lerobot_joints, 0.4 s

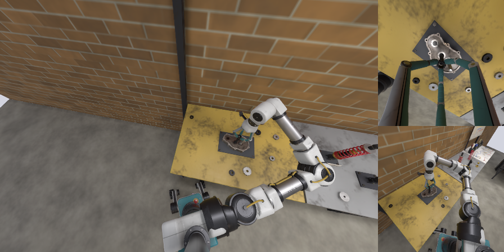R joints 94 89 -64 111 -83 108 -51, 412 -429 145, 1 0 -100, -27 -96 0, 18, tips 0 -15 199, 13 9 199, -14 8 199. Torso joints 206. Base. Camera 202 -27 926, 43 -11 -90, -27 -96 -1
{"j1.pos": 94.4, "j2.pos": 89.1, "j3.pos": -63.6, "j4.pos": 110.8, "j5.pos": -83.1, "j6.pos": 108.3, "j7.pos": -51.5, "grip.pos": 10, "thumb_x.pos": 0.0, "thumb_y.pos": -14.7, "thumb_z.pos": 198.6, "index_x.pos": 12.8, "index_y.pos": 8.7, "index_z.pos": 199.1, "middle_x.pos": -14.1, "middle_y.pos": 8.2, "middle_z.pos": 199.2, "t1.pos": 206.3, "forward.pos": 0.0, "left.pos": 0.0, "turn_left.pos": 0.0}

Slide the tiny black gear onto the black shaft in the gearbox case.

{"j1.pos": 94.1, "j2.pos": 89.7, "j3.pos": -63.7, "j4.pos": 111.3, "j5.pos": -83.2, "j6.pos": 108.3, "j7.pos": -51.3, "grip.pos": 2, "thumb_x.pos": 0.0, "thumb_y.pos": -5.5, "thumb_z.pos": 195.7, "index_x.pos": -0.2, "index_y.pos": 0.7, "index_z.pos": 194.0, "middle_x.pos": 0.3, "middle_y.pos": 0.3, "middle_z.pos": 193.5, "t1.pos": 206.3, "forward.pos": -0.1, "left.pos": -0.1, "turn_left.pos": 0.0}
